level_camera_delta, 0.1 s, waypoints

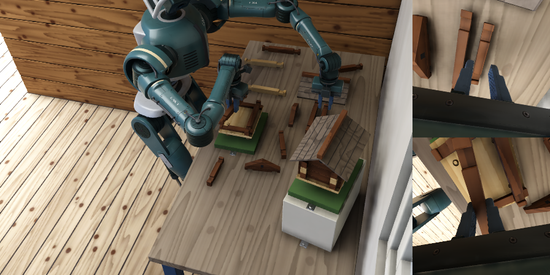R -2 1208 1338, -1 100 0, 84 0 -55, 17. L 359 1288 1406, 0 100 0, 94 0 -34, 26. Base. Camera 1359, -6 71 70, 100 8 0

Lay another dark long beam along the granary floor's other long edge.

R489513528500481500483 L500499501499499501500 B500500500
